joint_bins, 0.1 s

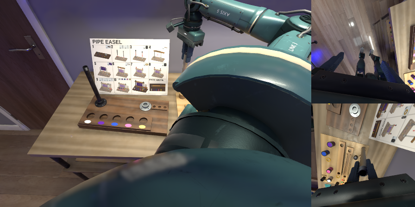R joints 87 106 -81 96 -89 96 110, 275 -601 259, 0 0 -100, 87 -50 0, 20. L joints 105 49 -84 118 -73 100 -109, 376 180 337, 0 0 -100, 0 -100 0, 110. Torso joints 494. Base. Head -56 48. Camera 74 -65 580, 37 -55 -75, -83 -56 0

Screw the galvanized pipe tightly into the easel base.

129 126 129 132 128 129 98 0 128 128 128 128 128 128 128 255 128 128 128 128 128 128
